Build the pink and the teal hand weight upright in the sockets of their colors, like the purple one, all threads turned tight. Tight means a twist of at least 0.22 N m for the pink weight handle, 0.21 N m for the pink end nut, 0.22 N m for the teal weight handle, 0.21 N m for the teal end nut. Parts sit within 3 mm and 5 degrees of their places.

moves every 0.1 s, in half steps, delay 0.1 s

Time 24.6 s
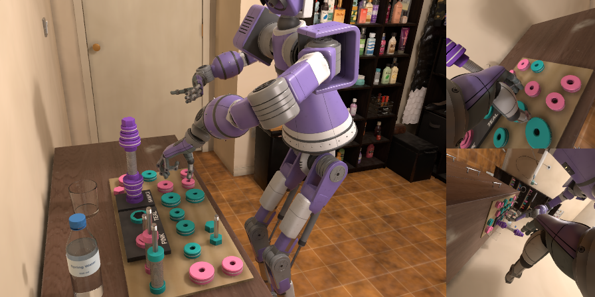C525 R459618627420515442559500419096t515488623i521606624m504606625r487607622e549580686 L467648517500600500599500484056t515489624i524418626m506417626r490460566e529568456

L533532563500520500500
L519528537500512500500
L509520516501506498500
L503510507
L500502500
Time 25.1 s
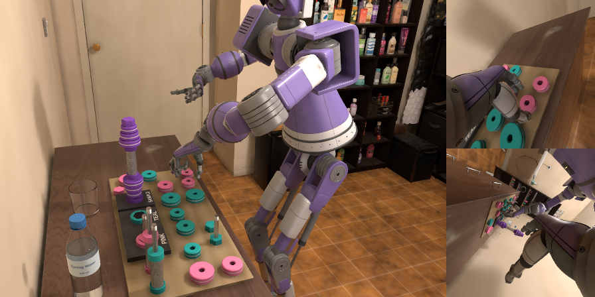C525 R459618627420515442559500419096t515488623i521606624m504606625r487607622e549580686 L473656531500600500595500468056t515489624i524418626m506418626r490460566e523574461

hold
hold
hold
L499512502t500495500i500504500m500505500
L499526502t500489500i500510500m500510500
L501532503t500488500i500512500m500512500
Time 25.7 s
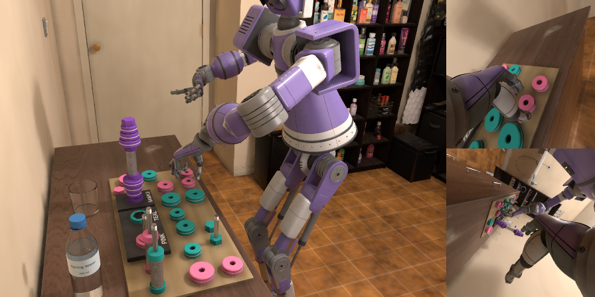C525 R459618627420515442559500419096t515488623i521606624m504606625r487607622e549580686 L473658532501600500595499469051t515486624i524420626m506420626r490460566e523575461

L500532500t500489500i500512500m500513500
L500520500t500502500i500506500m500506500
Lt500496499i500502499m500502498
Lt501485496i499504498m500505497r500500498
Lt502474493i499508497m500508496r500500497
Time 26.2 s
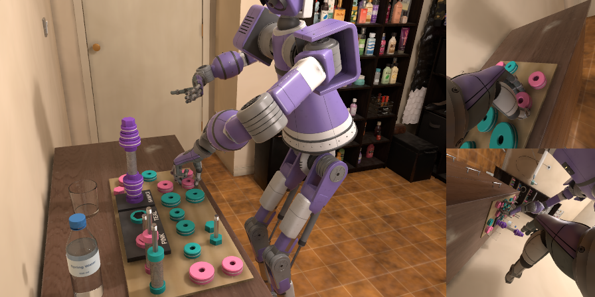C525 R459618627420515442559500419096t515488623i521606624m504606625r487607622e549580686 L473663532500600500595500469036t515481625i524431625m506430625r490460566e524579462

Lt502475494i499509498m500510497
Lt502476494i498511498m500513497r500500497
L498498499r500500497
L497482491500498500500m499513496
L493462478500494500500r500499497e506468484
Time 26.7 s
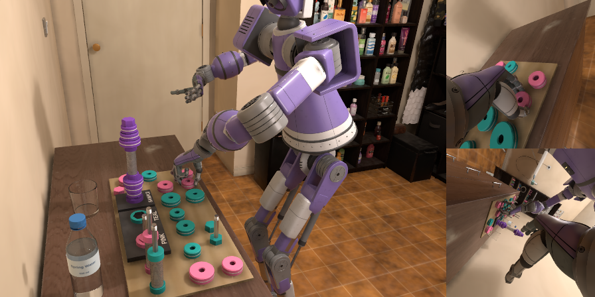C525 R459618627420515442559500419096t515488623i521606624m504606625r487607622e549580686 L473662531501600500595499469034t515478624i524430625m507429626r490460561e524579462

L486450452500488500500e515454474
L481450427500482500500e532452463
L476452410500480500500r500499497e542456463
L472456405500478500500e542458466
L472462402500476500500e540462472
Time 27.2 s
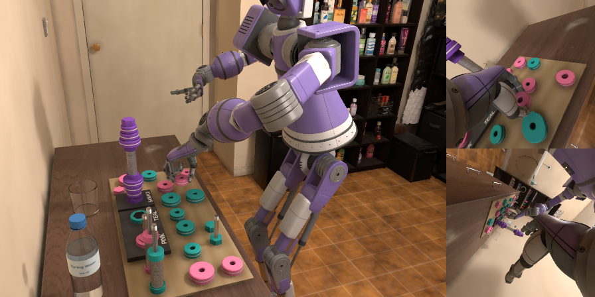C525 R459618627420515442559500419096t515488623i521606624m504606625r487607622e549580686 L469650514500600500598500483034t515478624i523430625m506429626r490458557e530569455

L474466406500476500500e536466478
L473464403499476502500e534468482
L474468401498474499500
L473468400498474499500
L472468402499476502500
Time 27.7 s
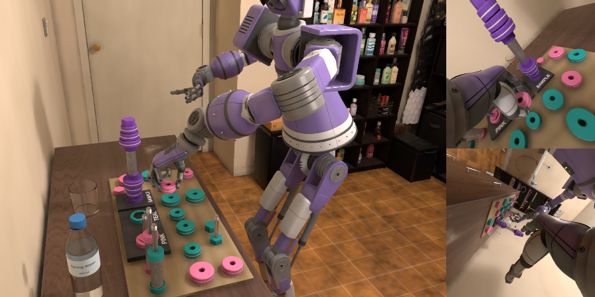C525 R459618627420515442559500419096t515488623i521606624m504606625r487607622e549580686 L462641487501600500600499506034t515478624i523430625m506429626r490458556e540560449

L473472400499476502500t500476493r500499500
L473474400500476500500e507480497
L473478403500478500500
L474484406499480502500
L481502427498484499500
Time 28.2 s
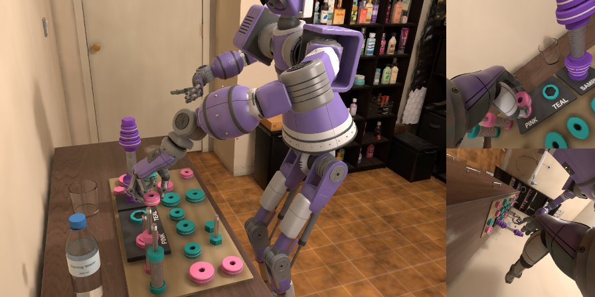C525 R459618627420515442559500419096t515488623i521606624m504606625r487607622e549580686 L454634461500600500596500527034t514478624i523431625m506429626r490457556e544555447

L488514453498490499500
L493510481
hold
hold
L502500501
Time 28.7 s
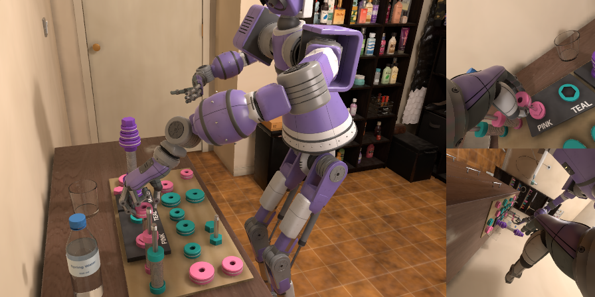C525 R459618627420515442559500419096t515488623i521606624m504606625r487607622e549580686 L452636452500600500594500533034t514478624i523431625m506429626r490457556e543556448

hold
hold
L499502502
L501504503
L501512503
L500524500
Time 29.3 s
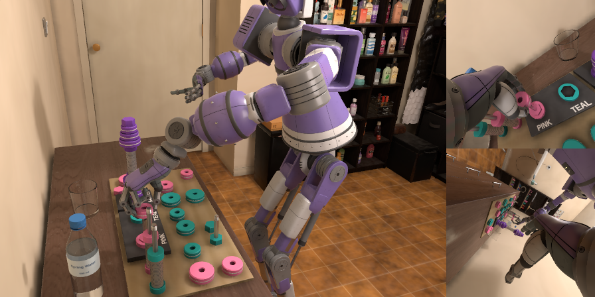C525 R459618627420515442559500419096t515488623i521606624m504606625r487607622e549580686 L452637452500600500594500533034t514478624i523431625m506429626r490457556e543556448

L500540500
L500552500e483520508
L500556500
L500554500t502482496i499509498m500510497
L502542501t500494499i500503499m500503499
